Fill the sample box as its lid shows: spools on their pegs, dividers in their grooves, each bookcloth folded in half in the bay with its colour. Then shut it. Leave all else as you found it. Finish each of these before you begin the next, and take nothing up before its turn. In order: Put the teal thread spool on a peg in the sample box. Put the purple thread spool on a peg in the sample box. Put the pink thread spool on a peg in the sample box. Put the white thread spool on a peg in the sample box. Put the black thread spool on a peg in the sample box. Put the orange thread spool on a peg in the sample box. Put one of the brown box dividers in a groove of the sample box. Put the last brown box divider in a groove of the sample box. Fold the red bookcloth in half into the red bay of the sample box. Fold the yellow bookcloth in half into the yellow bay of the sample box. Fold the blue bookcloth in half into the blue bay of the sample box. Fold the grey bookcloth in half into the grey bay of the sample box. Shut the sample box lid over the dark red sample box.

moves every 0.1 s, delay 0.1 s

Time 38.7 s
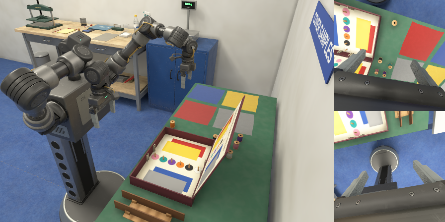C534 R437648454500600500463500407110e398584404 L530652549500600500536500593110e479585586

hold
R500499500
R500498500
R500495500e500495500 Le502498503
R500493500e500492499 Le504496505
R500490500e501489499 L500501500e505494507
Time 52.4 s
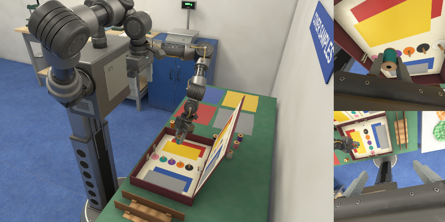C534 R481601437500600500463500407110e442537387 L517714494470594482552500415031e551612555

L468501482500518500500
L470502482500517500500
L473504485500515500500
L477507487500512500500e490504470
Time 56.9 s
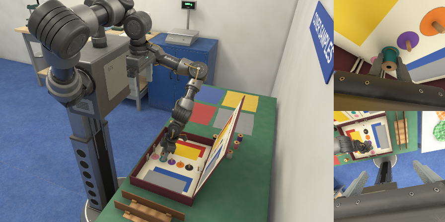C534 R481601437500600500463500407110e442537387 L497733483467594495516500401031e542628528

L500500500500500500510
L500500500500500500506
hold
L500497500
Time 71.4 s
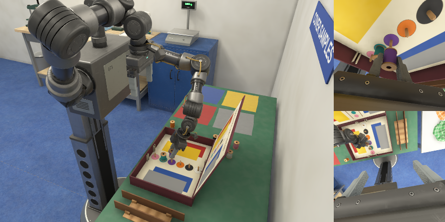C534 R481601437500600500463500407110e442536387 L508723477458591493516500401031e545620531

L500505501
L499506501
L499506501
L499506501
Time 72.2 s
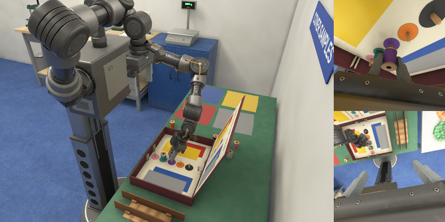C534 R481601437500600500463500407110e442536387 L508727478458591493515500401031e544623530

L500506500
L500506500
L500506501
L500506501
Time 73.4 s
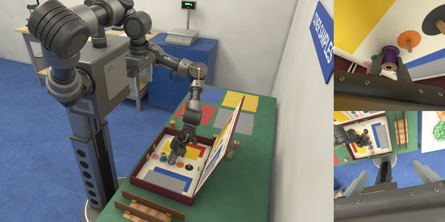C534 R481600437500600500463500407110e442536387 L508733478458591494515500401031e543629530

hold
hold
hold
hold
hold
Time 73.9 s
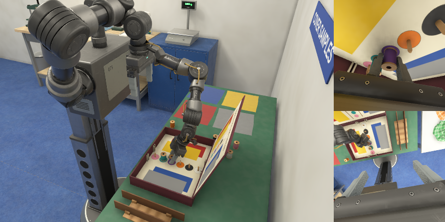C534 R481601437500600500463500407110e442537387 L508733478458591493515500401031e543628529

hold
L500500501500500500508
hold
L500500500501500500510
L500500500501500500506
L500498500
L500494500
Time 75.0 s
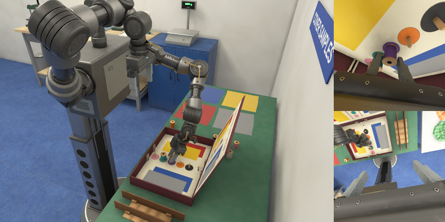C534 R481601437500600500463500407110e442537387 L508729478458591494515500401037e544625530

L499478500
L500483500
L500490500
hold
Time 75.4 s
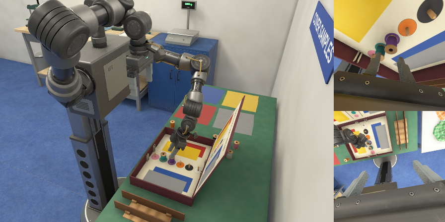C534 R481601437500600500463500407110e442537387 L508721478459591494515500401041e545619531

L500499500
hold
hold
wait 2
L502499502500499500500
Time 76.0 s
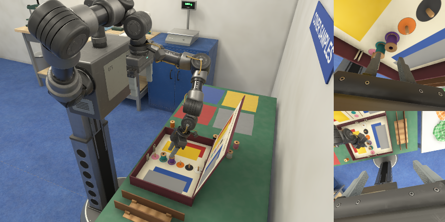C534 R481601437500600500463500407110e442537387 L508720478458591494515500401041e545619531

L504497503500497500500
L509494505499494500500
L513493507499491500500
L519491510500487500500
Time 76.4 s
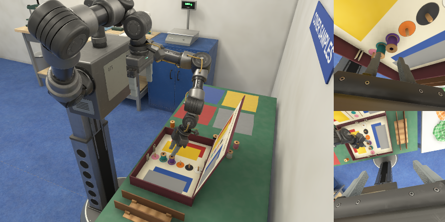C534 R481601437500600500463500407110e442537387 L510718479459591491521500402041e547618534

L522489513500485500500
L525490515500484500500
L526492517500483500500
L526495518500483500500e505495536
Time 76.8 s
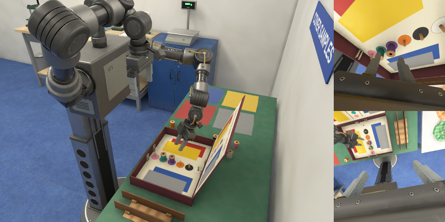C534 R481601437500600500463500407110e442537387 L519714484462591483541500409041e550616546

L527497520500482500500e504495536
L528499520500482500500
L528499521500483500500
L528499521500483500500
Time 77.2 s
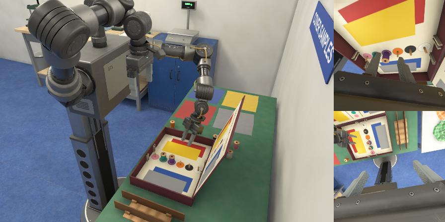C534 R481601437500600500463500407110e442536387 L530713492467591474562500421041e552615560

L528499521500483500500
L528500521500483500500
L528500521500483500500
L528500521500483500500
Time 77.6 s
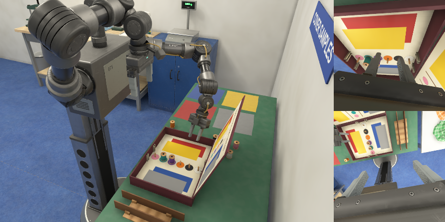C534 R481601437500600500463500407110e442536387 L541713501474591467578500438041e551615574

L529499521500482500500
L529499521500482500500
L528499522500483500500e495499524
L528499522499483500500e495497522
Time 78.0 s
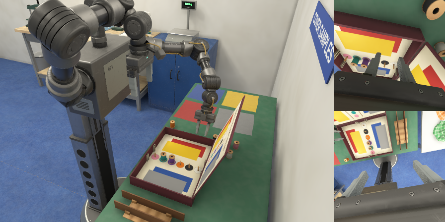C534 R481601437500600500463500407110e442536387 L553713509483591462591500459041e549616585

L528499521500483500500e494499521
L530500519500482499500e495502517
L530501517500483500500e495502514
L532501513500483500500
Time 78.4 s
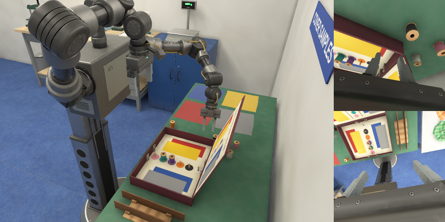C534 R481601437500600500463500407110e442537387 L564713518493591458598500482041e547616593

L533502510500483500500
L533503505500483500500
L535502503500483500500
L536503500500483499500
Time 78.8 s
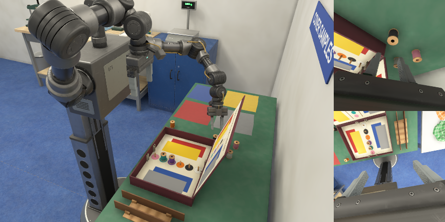C534 R481601437500600500463500407110e442537387 L578714521502590457600500506041e546617595

L535504499500484499504
L534506493500486500500
L533507487500489500508
L530510481500492500500e507510465
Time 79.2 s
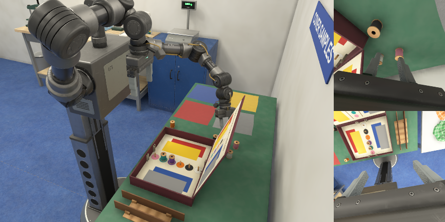C534 R481600437500600500463500407110e442537387 L592715520511590459596501526048e547620590

L527510476500495499504e506509461
L523510475
L518509478
L512507484
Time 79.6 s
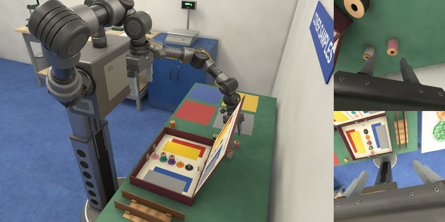C534 R481601437500600500463500407110e442536387 L602720511514590459595500532053e550624575

L508504489
L504502495
hold
hold
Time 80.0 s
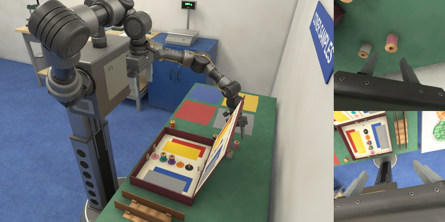C534 R481601437500600500463500407110e442537387 L605721507514590459595500532053e550627566

hold
L500502500
L500506500
L500512500
L500516500501500500497
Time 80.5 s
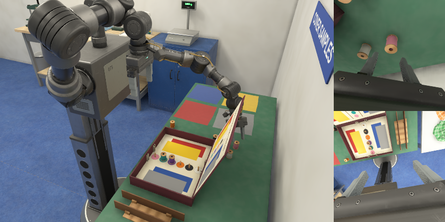C534 R481601437500600500463500407110e442537387 L605723507514590460595500532053e549628566

L500518500
L500518500500500500497
L500517501
L500516500500500500493
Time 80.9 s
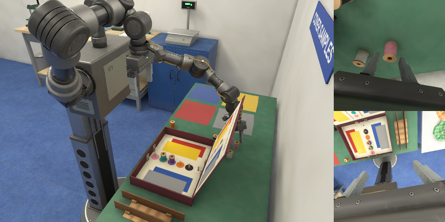C534 R481601437500600500463500407110e442537387 L605730507514591460595500532047e548633562

L500513500
L500509500
hold
L500501500
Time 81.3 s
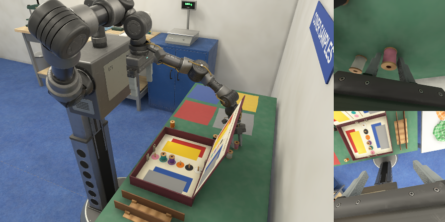C534 R481601437500600500463500407110e442537387 L605735507513591460595500532040e547638558

hold
L500500500500500500492
hold
hold
hold
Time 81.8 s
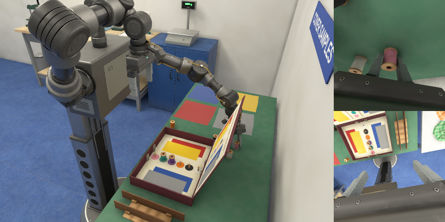C534 R481601437500600500463500407110e442537387 L605735507513591460595500532032e546638558

L500500501500500500492
hold
hold
L500500500
L500500500500500500492
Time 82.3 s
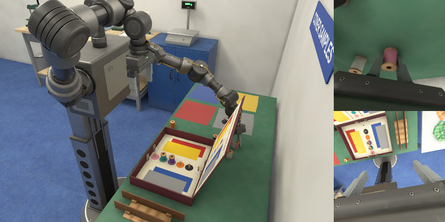C534 R481601437500600500463500407110e442537387 L605735507513591460595500532031e546638558

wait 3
L500497500
L500493500
L500486501
L499480502
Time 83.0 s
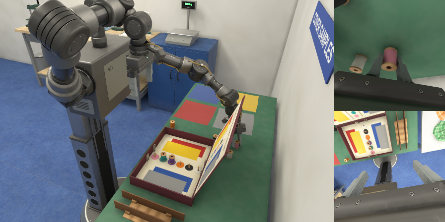C534 R481601437500600500463500407110e442537387 L605733507514591460595500532031e547637559

L498474505
L496471508500500500500
L490471514e505474534
L485473518e502475539
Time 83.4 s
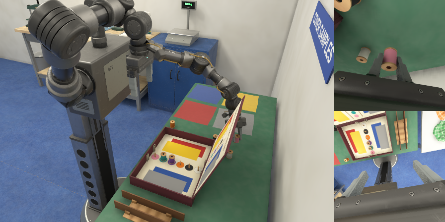C534 R481601437500600500463500407110e442537387 L604723509514591460595499532031e549630567

L478477523500501500500e499478544
L473482524500503500500e496481542
L469487521500506500500e494486538
L467490515500509501500e493489531
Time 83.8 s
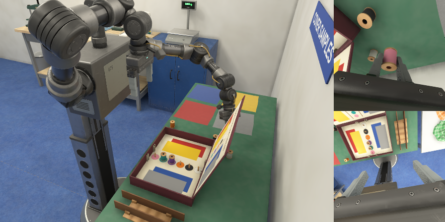C534 R481600437500600500463500407110e442537387 L595714518514591460595499530031e549621584

L465495508500513501500e494494523
L464497503500515501500e495494517
L463500500500517501500e496495512
L464500498500518500500e498495507
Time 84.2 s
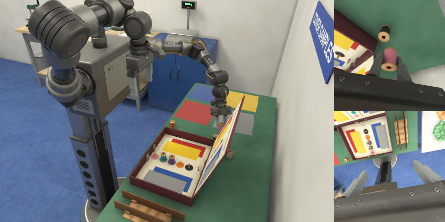C534 R481601437500600500463500407110e442537387 L581712521506591458599499513031e546617594

L465500497500518500500
L467500495500518500500
L468500494500518501500
L470500493500518501500
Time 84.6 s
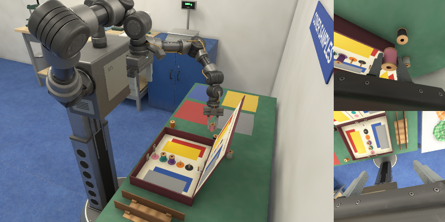C534 R481601437500600500463500407110e442537387 L567712520495591458599499487031e546616596

L472500492500518500500
L473500491500517500500
L473500491500517500500
L473500492500518500500
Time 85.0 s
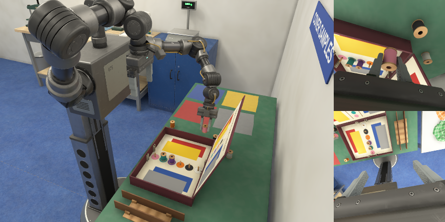C534 R481601437500600500463500407110e442537387 L556712517485591460593499464031e547615594

L474500492500518500500e506495483
L475500492500518501500
L474500491500518501500
L474500491500518500500
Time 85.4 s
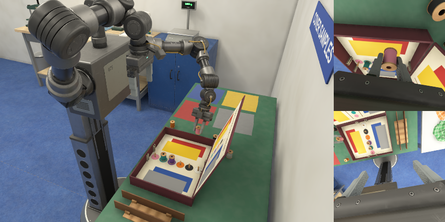C534 R481601437500600500463500407110e442537387 L545713513475591466581500442031e549614588

L474499491500517500500
L473500492501517500500
L472500492501518500500
L471500490500518500500
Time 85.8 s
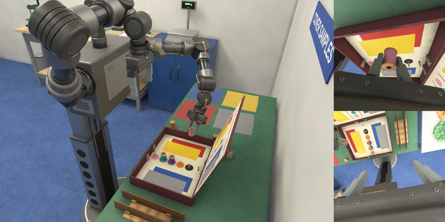C534 R481601437500600500463500407110e442537387 L535713510468591473565500424031e550613581

L470501488500518500500
L469501487500518500500
L468501486500518500500
L468501486500517500500
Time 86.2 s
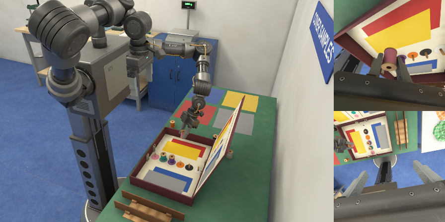C534 R481601437500600500463500407110e442537387 L523713505462591482543500410031e552614570

L467502486500518500500e499499464
L467502485500518500500
L467502485500518500500
L467502486500517500500
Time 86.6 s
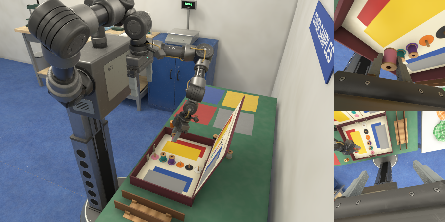C534 R481601437500600500463500407110e442537387 L510714499459591492520500402031e551614556

L468501486500517500500
L468501486500518500500
L468502486500518500500
L469503486500517500500
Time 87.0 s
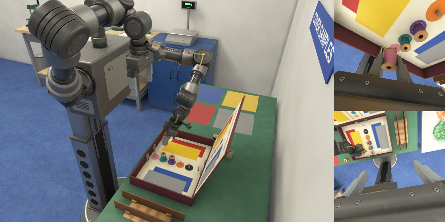C534 R481601437500600500463500407110e442537387 L497714493458591502495500400031e549615540

L473504488500514500500
L478507490500512500500
L485510493500509500500
L490512495500506500500
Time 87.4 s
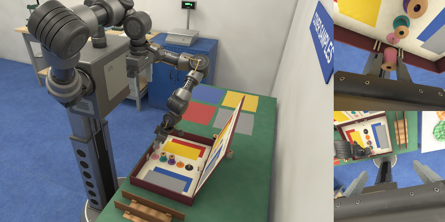C534 R481601437500600500463500407110e442537387 L487717488459591510476500403031e543618526

L495513498e494507490
L498512500
L500508500
L500505500500500500500
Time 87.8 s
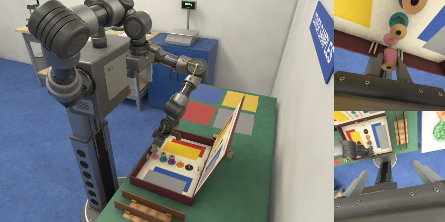C534 R481601437500600500463500407110e442537387 L485722488460591512473500404031e541621521

hold
L500501500
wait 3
L500501501
L500502501
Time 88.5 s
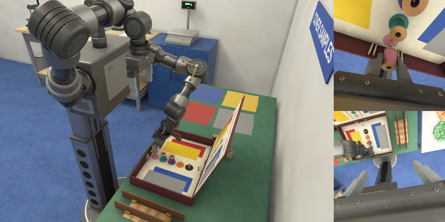C534 R481601437500600500463500407110e442537387 L485723488460591512473500404031e540622521

L499504502
L499505502500501501500
L500506502
L500506501
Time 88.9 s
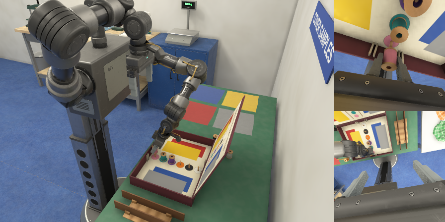C534 R481601437500600500463500407110e442537387 L484724488459591512472500404031e540623521

L500506501
L500506500
L500506500
L500506500
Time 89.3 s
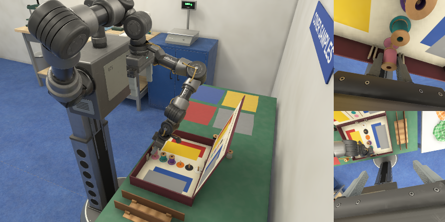C534 R481601437500600500463500407110e442537387 L485727488459590512472500404031e540625521

L500506500
L500506500
L500506500
L500506500
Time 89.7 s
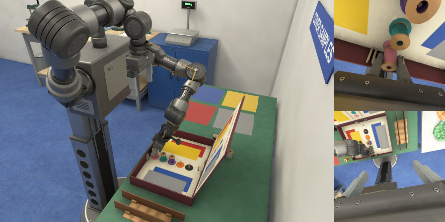C534 R481601437500600500463500407110e442537387 L485729488459590512472500404031e539627521

L500506500
L500506500
L500506500
L500506500
